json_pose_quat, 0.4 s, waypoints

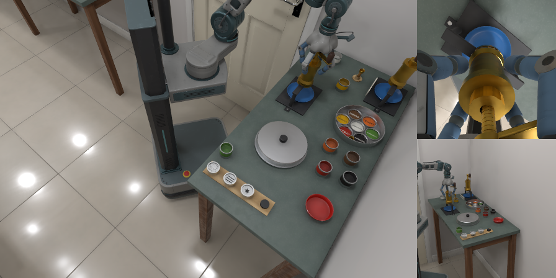R 471 -189 182, 0 0 -100, -87 -49 0, 67, tips 0 -43 157, 43 0 158, 0 43 157, -43 0 157. Base. Camera -151 -918 959, 14 52 -84, 97 -24 2
{"arm": {"position": [0.471, -0.189, 0.182], "rotation": [0.002, 0.864, -0.503, -0.001], "gripper": 0.067, "thumb": [0.000, -0.043, 0.157], "index": [0.043, 0.000, 0.158], "middle": [0.000, 0.043, 0.157], "ring": [-0.043, 0.000, 0.157]}, "base": [0.000, 0.000, 0.000]}

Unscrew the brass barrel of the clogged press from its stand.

{"arm": {"rotation": [0.002, 0.750, -0.661, -0.001], "gripper": 0.049, "thumb": [0.000, -0.035, 0.157], "index": [0.033, 0.000, 0.158], "middle": [0.000, 0.035, 0.157], "ring": [-0.034, 0.000, 0.157]}}
